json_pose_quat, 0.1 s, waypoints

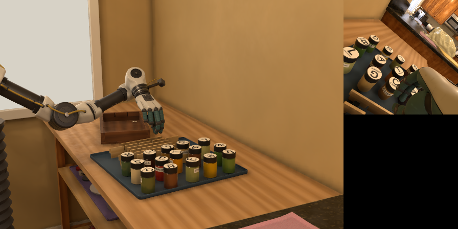R 484 -601 120, -8 -19 -98, -38 -90 21, 9, tips 15 35 124, 24 59 125, 6 59 126, -10 40 66, -21 39 60. Base. Camera -801 -1690 637, 76 60 -26, 62 -79 -1
{"arm": {"position": [0.484, -0.601, 0.120], "rotation": [0.104, 0.974, -0.199, -0.019], "gripper": 0.009, "thumb": [0.015, 0.035, 0.124], "index": [0.024, 0.059, 0.125], "middle": [0.006, 0.059, 0.126], "ring": [-0.010, 0.040, 0.066], "little": [-0.021, 0.039, 0.060]}, "base": [0.000, 0.000, 0.000]}

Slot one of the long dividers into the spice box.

{"arm": {"position": [0.484, -0.602, 0.120], "rotation": [0.102, 0.975, -0.197, -0.020], "thumb": [0.015, 0.034, 0.124], "index": [0.023, 0.059, 0.126], "middle": [0.006, 0.058, 0.126]}, "base": [0.003, 0.016, 0.009]}
